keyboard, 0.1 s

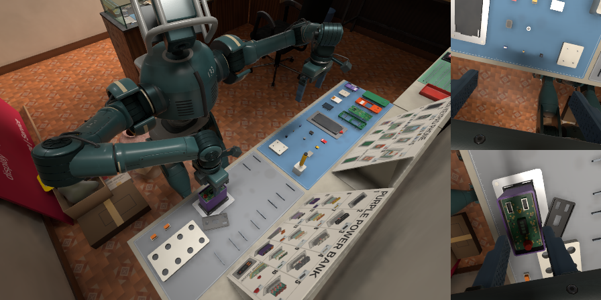R -44 647 350, 0 100 0, 66 0 -75, 41. L 308 544 690, 0 100 0, -75 0 -66, 110. Base. Camera 778, 0 79 61, 100 0 0

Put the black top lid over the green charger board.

R> z5
